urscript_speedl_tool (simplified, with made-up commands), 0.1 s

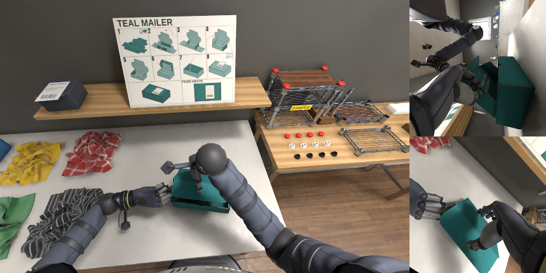R -30 540 253, -2 97 -24, -24 23 94, 79, tips 15 2 125, 21 97 127, 4 95 125, -13 97 122, -27 94 107. L -123 617 247, 68 36 64, -72 50 48, 0, tips 12 -42 122, 21 -53 123, 7 -57 125, -10 -43 56, -22 -41 51. Base. Head 0 50. Camera 736, 0 77 64, 100 0 0

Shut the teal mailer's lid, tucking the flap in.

right: speedl(in_tool([-0.007, 0.009, 0.061, -0.01, 0.01, 0.04]), a=5)
right: rq_move(37)
right: set_thumb([0.000, -0.077, -0.004])
right: set_index([0.000, 0.013, -0.009])
right: set_middle([0.000, 0.020, 0.000])
right: set_ring([0.000, 0.000, 0.000])
right: set_little([0.000, 0.000, 0.000])
left: speedl(in_tool([0.004, -0.003, 0.004, 0.08, 0.08, 0.03]), a=5)
left: rq_move(255)
left: set_thumb([-0.055, 0.075, 0.025])
left: set_index([0.007, -0.070, 0.030])
left: set_middle([0.005, -0.056, 0.025])
left: set_ring([0.000, 0.000, 0.000])
left: set_little([0.000, 0.000, 0.000])
set_base([0.000, 0.000, 0.00])
set_head([0.00, 0.00])
